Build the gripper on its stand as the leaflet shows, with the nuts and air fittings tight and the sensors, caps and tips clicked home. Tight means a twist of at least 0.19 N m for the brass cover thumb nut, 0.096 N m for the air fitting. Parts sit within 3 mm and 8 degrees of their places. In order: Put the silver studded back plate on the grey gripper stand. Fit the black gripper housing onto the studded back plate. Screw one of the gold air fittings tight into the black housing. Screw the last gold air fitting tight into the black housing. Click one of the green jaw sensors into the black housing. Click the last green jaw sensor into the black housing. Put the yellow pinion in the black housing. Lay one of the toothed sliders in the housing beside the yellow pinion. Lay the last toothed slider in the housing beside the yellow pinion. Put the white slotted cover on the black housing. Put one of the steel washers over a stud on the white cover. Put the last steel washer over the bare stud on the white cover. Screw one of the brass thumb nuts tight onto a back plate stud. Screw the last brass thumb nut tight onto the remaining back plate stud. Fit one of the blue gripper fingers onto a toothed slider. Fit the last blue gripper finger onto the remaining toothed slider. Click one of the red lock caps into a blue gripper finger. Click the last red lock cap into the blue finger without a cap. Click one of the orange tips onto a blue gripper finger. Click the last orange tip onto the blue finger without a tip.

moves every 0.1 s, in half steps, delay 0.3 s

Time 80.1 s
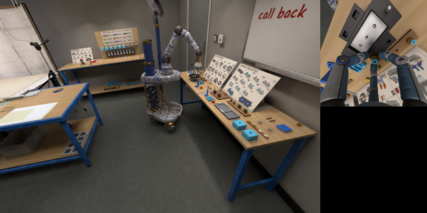C532 R602653659500600500591500542028t500478646i519511647m482511646e548530673

R499500498500394500500
R501500497500394500500
R500500500497396499500
R500500500497396499500
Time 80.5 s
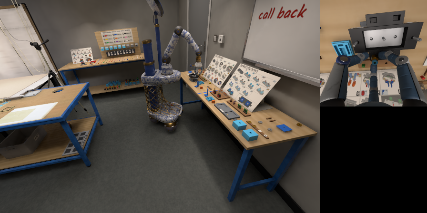C532 R602653659500600500532500595028t500478646i519511647m482511646e547530668

R500500500500398500500
R500500500500406500500
R500500500500426500500t500504500i495497500m504497500
R500500500500454500500
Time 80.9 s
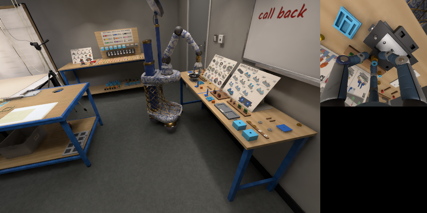C532 R603653659500600500454500589028t500478646i519511647m482511646e547530664

R500500500500476500500t500504500
Rt500504501i495497500m499500500
Rt500504501i495497500m499501500
Rt500505500i495497500
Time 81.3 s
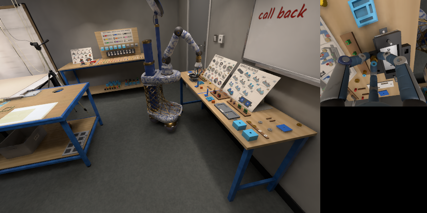C532 R603653659500600500418500558020t500482646i515509647m484509647e546531660

Rt500502499i498499499m501500500
R500498500t500504497i494497496m506496497
Rt500507496i490494493m511494495
R500500500500512500500t500508496i489494493
R500500500500536500500t500508496i488493493m512493494
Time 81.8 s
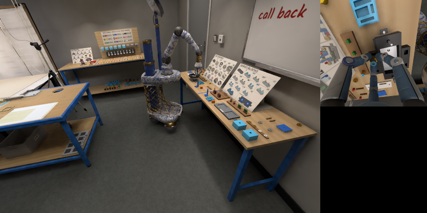C532 R603653659500600500417500556015t500486647i511507647m483510647e546531660

R500498500500564500500
R500498500500588500500t500509496i487493493
R500498500500604500500t500510495i485492491m513492493e504496530
R501498502502608499500t500511495i483492490m514490492
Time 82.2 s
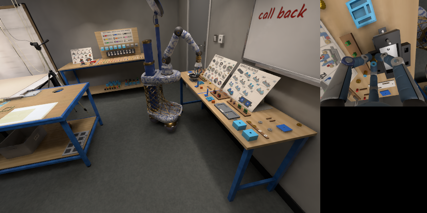C532 R602653659500600500425500566012t500487646i511506646m486509646e546531660

R503498501502608499500t500512494i482491489m515490491
R502498499501608502500
R502498499501608502500
R503498501500608500500
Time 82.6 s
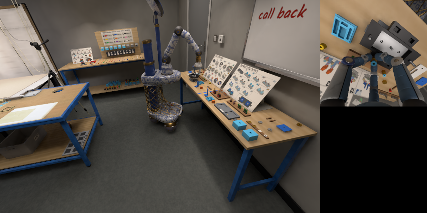C532 R602653659500600500489500599011t500488646i511505646m487509646e547530666

R502498499500608500500
R502498499502608499500m514489491
R503498498502610499500
R503498498500610500500
